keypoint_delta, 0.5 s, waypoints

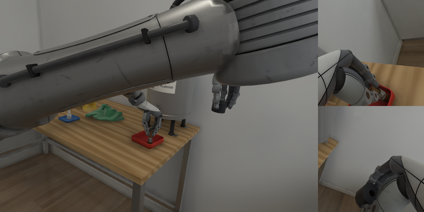R 216 155 602, 0 100 0, 68 0 73, 36, tips 15 26 134, 25 79 135, 6 78 135, -11 73 132. L 1 356 770, 0 100 0, -96 0 -28, 5, tips 17 -39 135, 25 -61 136, 7 -60 136, -11 -54 131. Camera 1226, 3 29 96, 99 -10 0

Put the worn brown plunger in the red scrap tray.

R500500500510500511490500489t496531489i498478494m500489497r500500500 L500485500489501496512501503t499506500i500492499m500491499r500490500
